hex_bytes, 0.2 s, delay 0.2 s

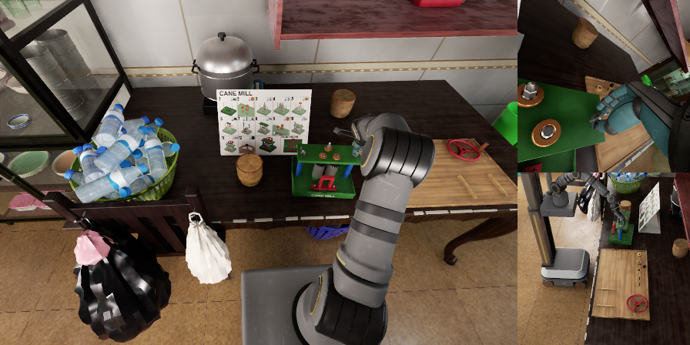R 367 620 586, -1 100 0, 67 0 75, 19, tips 10 23 105, 18 53 105, 4 55 106. Base. Camera 1543, 0 79 61, 100 0 0

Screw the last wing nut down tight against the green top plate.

7FD8117FF7F67FB9DBF3F80D80E7FE800800800800800800800800800
